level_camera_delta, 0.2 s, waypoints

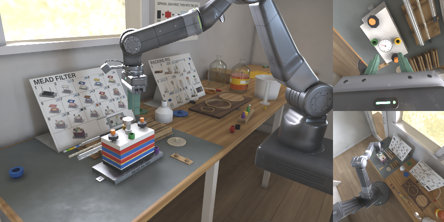R -105 313 829, 0 100 0, -43 0 90, 47. Base. Camera 522, 1 36 93, 100 -3 0

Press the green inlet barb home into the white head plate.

R546491539500500500500 B500500500
